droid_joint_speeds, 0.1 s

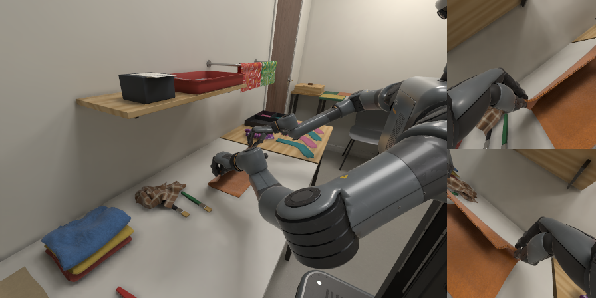R joints 34 73 -64 104 -4 -16 88, 627 -222 877, 35 20 -92, 88 28 39, 0, tips 19 37 124, 24 55 126, 6 52 125, -13 48 121. L joints 45 59 -74 108 -4 -40 93, 621 94 880, 35 -18 -92, -90 19 -38, 0, tips 15 -42 124, 24 -54 126, 6 -52 125, -13 -48 121. Torso joints 646. Base. Camera 262 688 1317, 46 -77 -43, -85 -52 2

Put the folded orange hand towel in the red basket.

[-0.88, -0.31, 0.73, 0.03, -0.85, 0.00, 0.09, 1.00, 0.000, 0.000, 0.000, 0.000, 0.000, 0.000, 0.000, 0.000, 0.000, 0.000, 0.000, 0.000, -0.41, -0.08, -0.02, 0.04, -0.98, -0.22, 0.48, 1.00, 0.000, 0.000, 0.000, 0.000, 0.000, 0.000, 0.000, 0.000, 0.000, 0.000, 0.000, 0.000, 0.008, 0.000, 0.000, 0.00]
